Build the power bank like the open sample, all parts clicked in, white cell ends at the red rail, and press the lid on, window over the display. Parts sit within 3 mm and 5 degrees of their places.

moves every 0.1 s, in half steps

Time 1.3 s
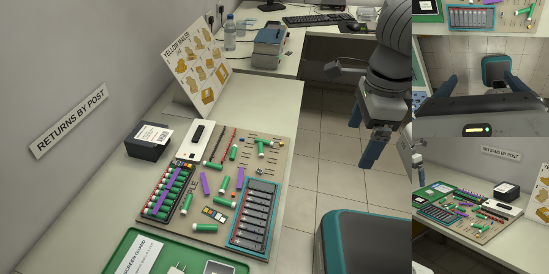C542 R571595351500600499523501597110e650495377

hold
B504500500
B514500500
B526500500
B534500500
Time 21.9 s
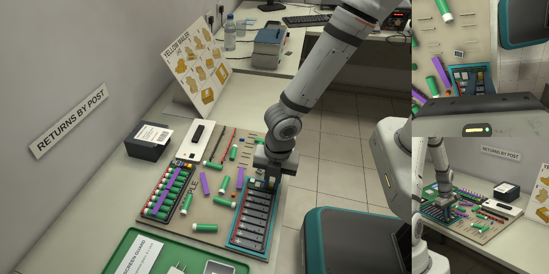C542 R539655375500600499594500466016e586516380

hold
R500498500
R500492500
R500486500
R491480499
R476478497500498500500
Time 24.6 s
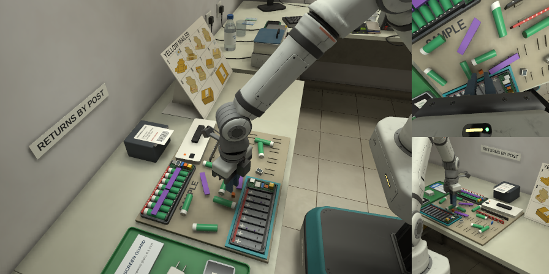C542 R510651371500600500559500581016e575526378

R499524498500436500500
R499530498500458500500
R498530501500478500500
R500524500
R500516500
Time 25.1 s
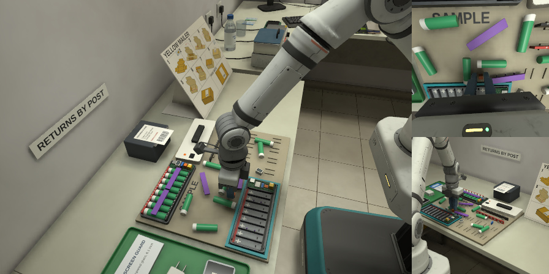C542 R510658371500600500527500596016e572530378

R500508500
R500502500
R500500500500500500484
R500500500
hold
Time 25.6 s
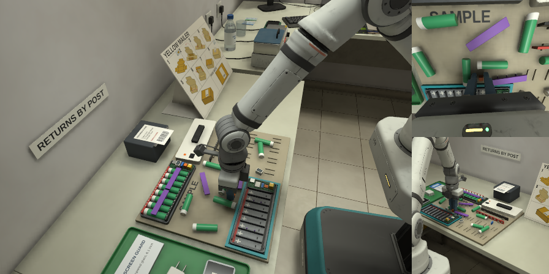C542 R510659371500600500528500596014e571530377

hold
hold
hold
R500498500
R500492500
R502482499
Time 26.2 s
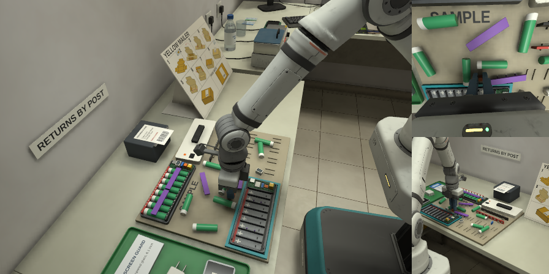C542 R510658371500600500528500596010e571530378

R509468501
R520460504500502500500
R545462511500504500500
R568468516500504500500
R585480521500506500500
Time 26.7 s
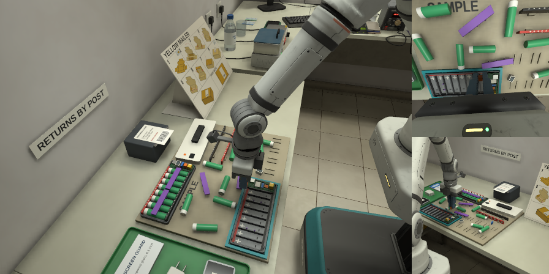C542 R521649373499600500530500595010e580521379

R586492521499506498500
R571502517499506498500
R550506511
R529512505500502500500
R513518502
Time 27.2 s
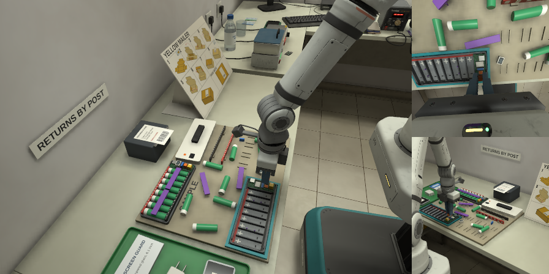C542 R535651376500600500533500594010e587515381

R503520501
R501520502
R500514500
R500510500
hold
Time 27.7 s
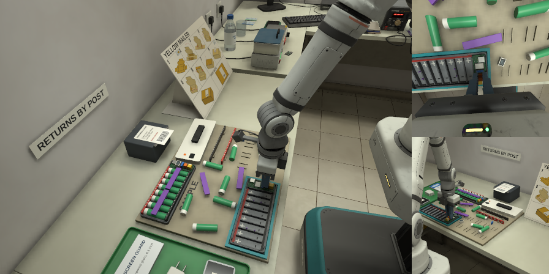C542 R535655376500600500533500594010e584517381

R500500500
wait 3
R500502500
R498504501
R498508501
R500510500
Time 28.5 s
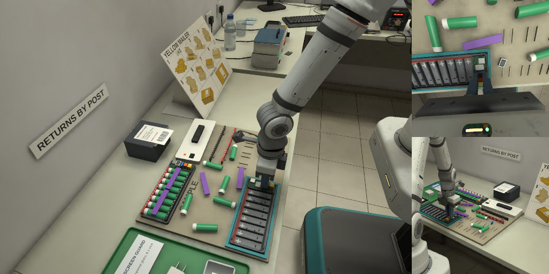C542 R535655376500600500533500594010e584517381

R500510500
R500512500
hold
hold
R500510500
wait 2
R500506500
R500500500500500500510
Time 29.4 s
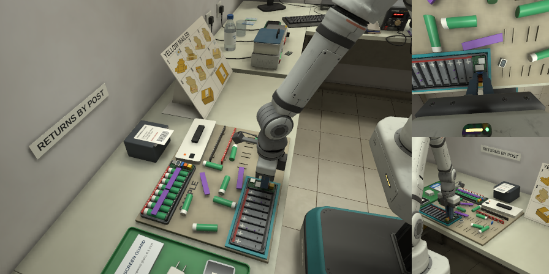C542 R535656376500600500534500594010e583518381

R500500500500500500505
hold
hold
hold
hold
R500498500
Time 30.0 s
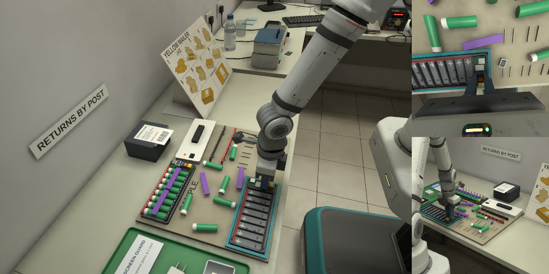C542 R535656376500600500534500594015e583518381

R500492500
R501484502
R499476509500508500500
R495472523500518500500
R488478554500542500500
